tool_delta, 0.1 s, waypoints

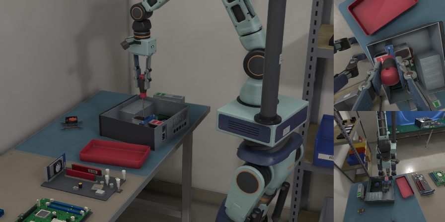R -94 680 1927, 0 100 0, -83 0 56, 29. Base. Camera 945, 0 38 92, 100 0 0

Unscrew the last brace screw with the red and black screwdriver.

R502501502500500501491 B500500500
